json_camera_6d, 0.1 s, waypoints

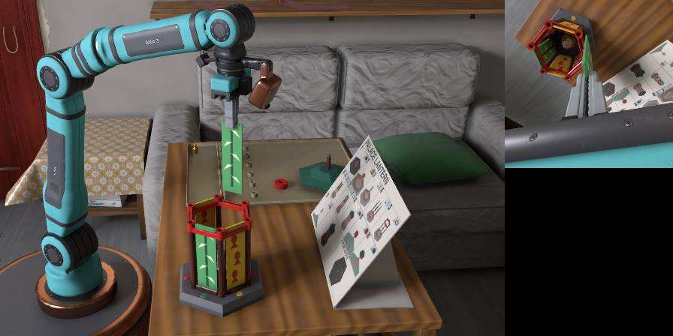R -47 -105 1332, -1 88 47, 42 -42 81, 3. Base. Camera 931, 0 -89 -46
{"arm": {"position": [-0.047, -0.105, 1.332], "rotation": [-0.909, -0.200, 0.366, 0.416, -0.421, 0.806], "gripper": 0.003}, "base": [0.000, 0.000, 0.000]}

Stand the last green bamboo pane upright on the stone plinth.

{"arm": {"position": [-0.045, -0.096, 1.321], "rotation": [-0.906, -0.204, 0.372, 0.424, -0.414, 0.806], "gripper": 0.000}, "base": [0.000, 0.000, 0.001]}
